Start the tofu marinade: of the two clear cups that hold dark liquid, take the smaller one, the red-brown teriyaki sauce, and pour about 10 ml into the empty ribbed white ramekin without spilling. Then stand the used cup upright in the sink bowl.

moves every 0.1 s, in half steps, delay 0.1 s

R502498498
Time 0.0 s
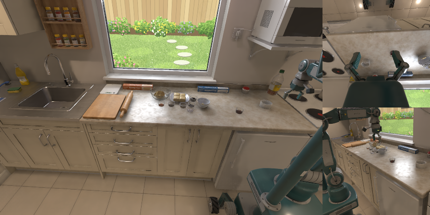C534 R694620450500600500400500506070

B504496500
B512486499
B521476498
R510498500 B525471498
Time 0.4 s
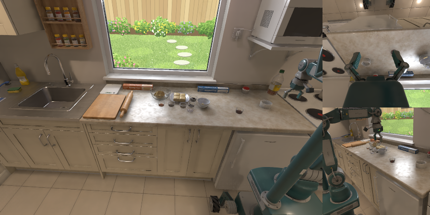C534 R697620453500600500400500506070

B521475498
B511487499
hold
hold
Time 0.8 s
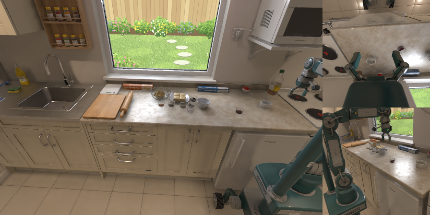C534 R709620459499600500400499507070

hold
hold
hold
hold
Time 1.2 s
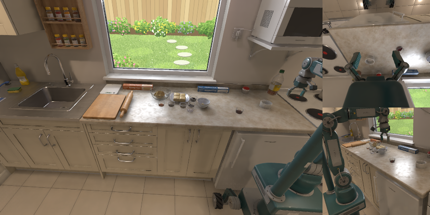C534 R706620459500600500400500507070

hold
hold
hold
R490512513496516501500
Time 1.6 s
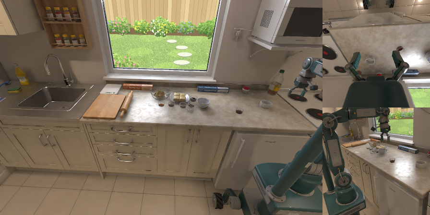C534 R707620459500600500400500507070

R477528529490534500500
R462548549481554503500
R450560563476572509500
R443572572476582515500
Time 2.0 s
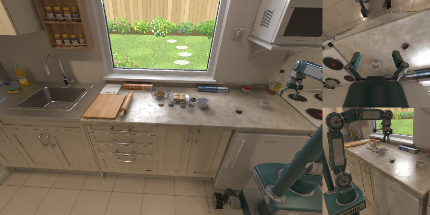C534 R701628467496599490407500538070

R440574574479586517500
R438574576483586522500
R438572576486586526500
R438574578490586529500
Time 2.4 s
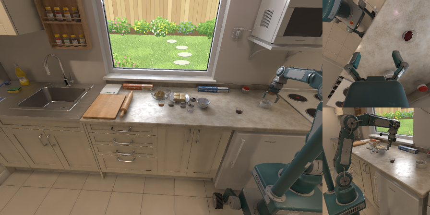C534 R687645484473595484448500586070

R440574578494586527500
R444576575500582528500
R449572567504574527500
R465554547505554519500
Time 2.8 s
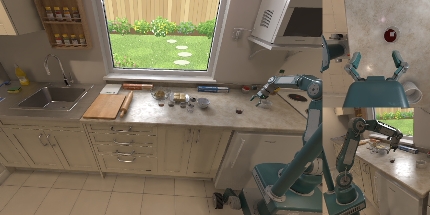C534 R674662501450586503508501600070

R480534527504534511500
R492516515505520507500
R497508508504510503500
R500502502
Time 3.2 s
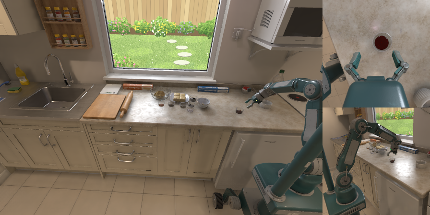C534 R669670507446582517531501595070

hold
hold
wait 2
R503494496
hold
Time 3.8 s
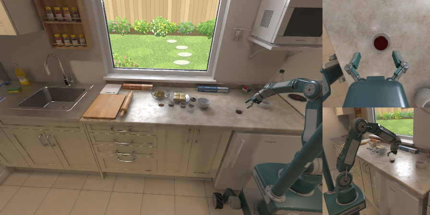C534 R669670507446582518532500595070

R503494496
hold
hold
R495504505
R488514514
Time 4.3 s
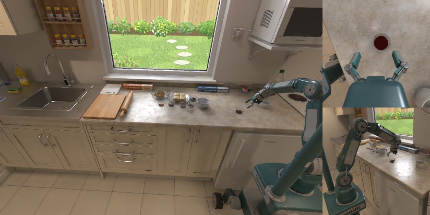C534 R669670507446582518532500595070

R476526525
R470534528
R470540522
R474538512
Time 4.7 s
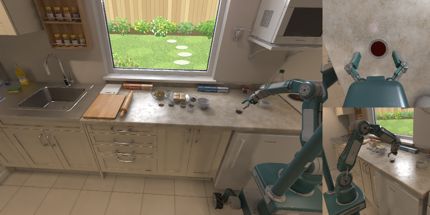C534 R663677512446582517531500595070

R481526505502502502500
R488516502
R494508501
R498502500
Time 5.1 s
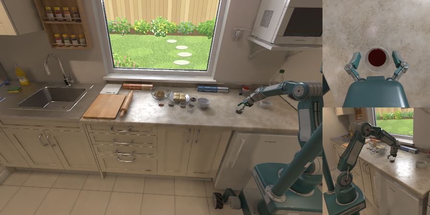C534 R659683514446582518532500595070

R500498498
R502496498500500500488
R502496498
hold
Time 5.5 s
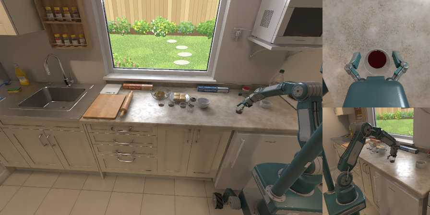C534 R659683514446582518532500595070

hold
hold
hold
hold
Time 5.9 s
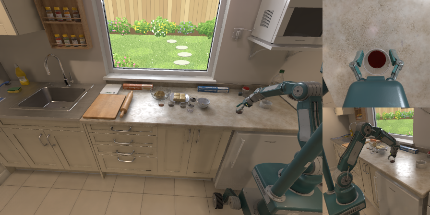C534 R659683514446582518532500595058

hold
hold
hold
hold
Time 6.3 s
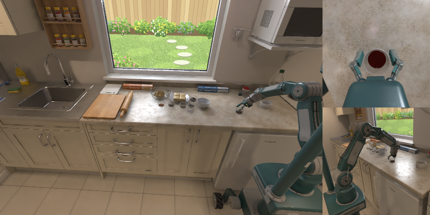C534 R659683514446582518532500595058

R502496498500500500512
hold
hold
hold
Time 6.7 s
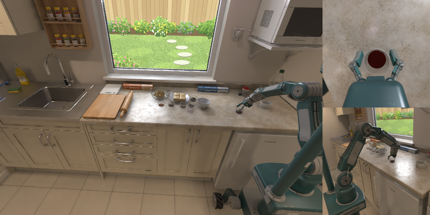C534 R659683514446582518532500595064

R501498496
R505500495
R509502495
R513504494
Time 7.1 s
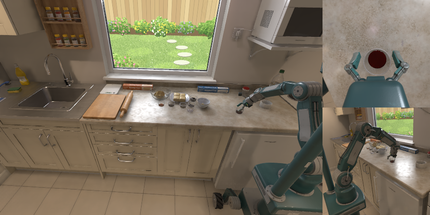C534 R659684514446582518532500595070

R516508490
R513506492
R511502496
hold
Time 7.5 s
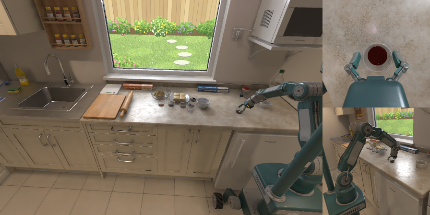C534 R662686513446582518532500595070

hold
R501496496500500500487
hold
R502496498
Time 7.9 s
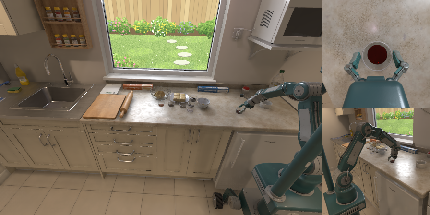C534 R662686513446582518532500595069

hold
R502498498
hold
R502498498500500500492
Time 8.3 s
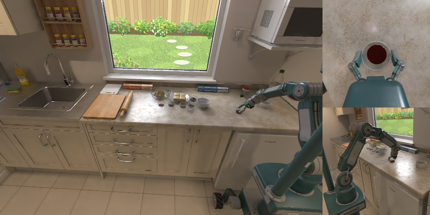C534 R662686513446582518532500595062

hold
hold
hold
R501482494
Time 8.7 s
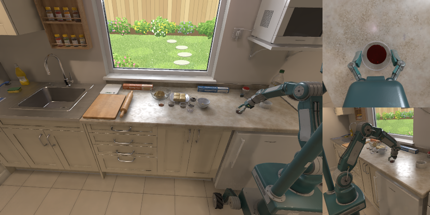C534 R662686513446582518532500595062

R503460490
R508430487
R518410487
R549412497499498496500
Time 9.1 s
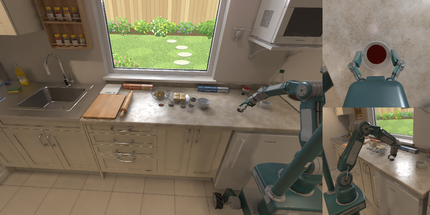C534 R663678511446582518532500595062

R581430510499498494500
R606460522497498493500
R615486529497498491500
R619498532497498491500
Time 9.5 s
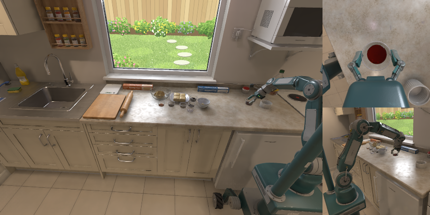C534 R679663513449584517531500595062

R619498532497500491500
R619498532497500491500
R618498534498498490500
R618500534496498487500
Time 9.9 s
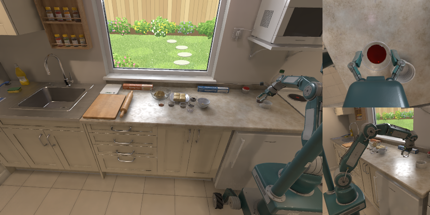C534 R705663521454588514530500595062

R616502534495500481500
R605504530493500469500
R587508527488498458500
R563510522486498455500
